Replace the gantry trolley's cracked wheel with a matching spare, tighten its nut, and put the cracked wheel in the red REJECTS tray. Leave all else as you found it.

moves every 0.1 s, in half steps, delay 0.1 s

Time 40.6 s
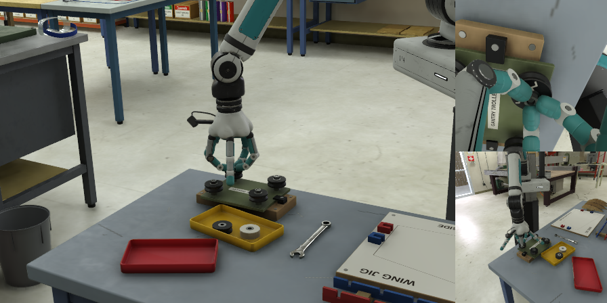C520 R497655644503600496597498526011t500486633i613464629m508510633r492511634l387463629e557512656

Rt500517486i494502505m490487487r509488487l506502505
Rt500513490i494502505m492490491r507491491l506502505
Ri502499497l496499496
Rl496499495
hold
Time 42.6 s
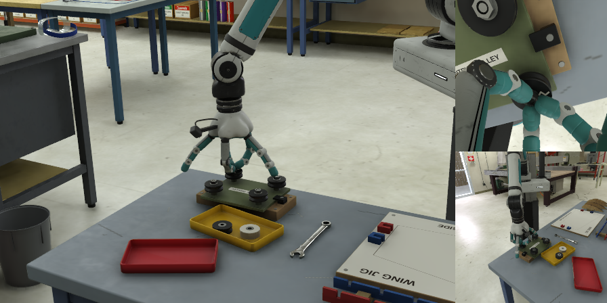C520 R497655644503600496521504598008t500488632i610464630m507509632r493510632l391464631e557512657

R503498500497398506500
R503498500496398504500
R503498503496398504500
R503498503497400506500
R503498500497400506500
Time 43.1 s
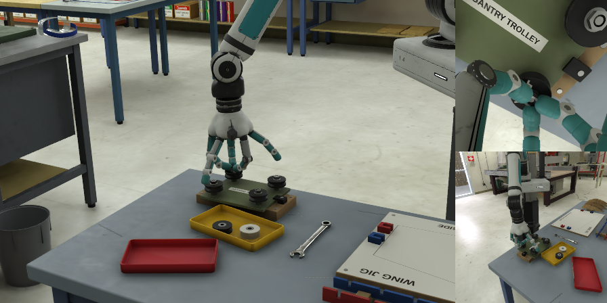C520 R497655644503600495430505572008t500488632i610464630m507509633r493510632l391464631e557512657

R503498500497398506500
R501498501496398504500
R501498501497398503500
R501498501497398506500
R501498501497398506500
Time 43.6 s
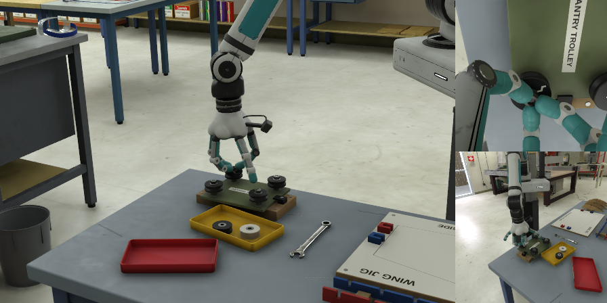C520 R497655644503600496402502482008t500488632i610464630m507509633r493511632l391464631e557512657

R501498501497398506500
R501498501496398504500
R501498501496400504500
R503498500497400506500
R503498500497398506500
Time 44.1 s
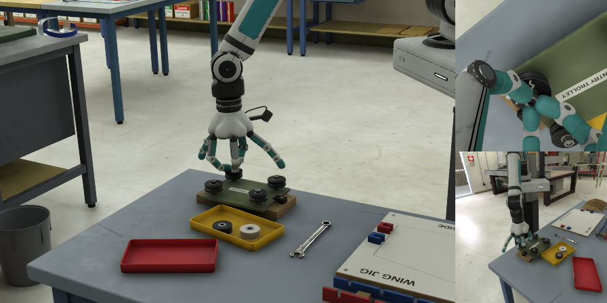C520 R497655645503600495460497408008t500489632i610464630m507510633r493511632l391464631e557512657

R501498501498398504500
R501498501498398504500
R501498501496398504500
R501498501496398504500
R501498501497398506500
